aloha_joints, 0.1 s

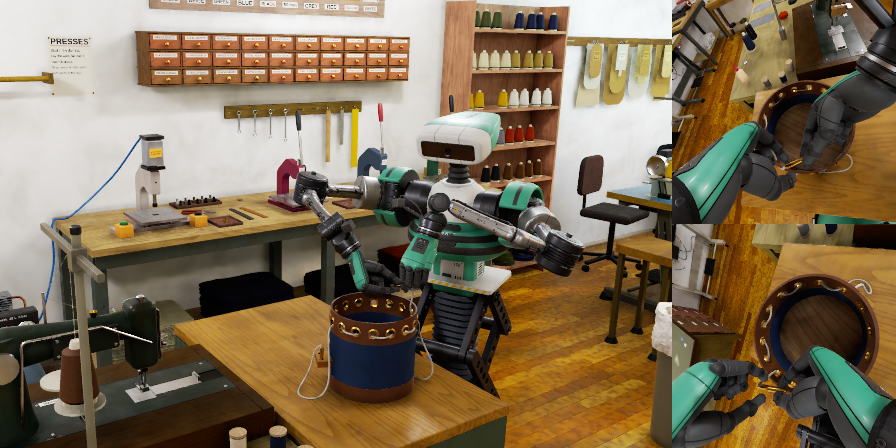R joints 106 36 -103 87 136 -57 74, 476 36 1098, -54 79 -30, 57 9 -82, 0, tips 15 37 124, 16 56 126, 7 45 63, -10 43 56, -22 42 51. L joints 86 40 -64 106 74 -95 69, 474 73 1107, -28 -20 -94, -96 -4 29, 8, tips 15 -31 124, 15 -63 125, 6 -44 74, -10 -40 66, -21 -40 59. Torso joints 298. Base. Camera 2010 835 1708, -81 -52 -25, -54 84 2
[1.501, 0.690, -1.120, 1.855, 1.295, -1.662, 1.205, 0.08, 0.015, -0.031, 0.124, 0.015, -0.063, 0.125, 0.006, -0.044, 0.074, -0.010, -0.040, 0.066, -0.021, -0.040, 0.059, 1.846, 0.621, -1.805, 1.526, 2.381, -1.001, 1.283, 0.00, 0.015, 0.037, 0.124, 0.016, 0.056, 0.126, 0.007, 0.045, 0.063, -0.010, 0.043, 0.056, -0.022, 0.042, 0.051, 0.298, 0.000, 0.000, 0.000]

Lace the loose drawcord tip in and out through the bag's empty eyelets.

[1.500, 0.689, -1.121, 1.855, 1.294, -1.661, 1.207, 0.08, 0.015, -0.031, 0.124, 0.016, -0.062, 0.125, 0.006, -0.044, 0.074, -0.010, -0.040, 0.066, -0.021, -0.040, 0.059, 1.846, 0.621, -1.805, 1.526, 2.381, -1.001, 1.283, 0.00, 0.018, 0.050, 0.120, 0.018, 0.043, 0.121, 0.006, 0.045, 0.063, -0.010, 0.043, 0.056, -0.022, 0.042, 0.051, 0.298, 0.000, 0.000, 0.000]
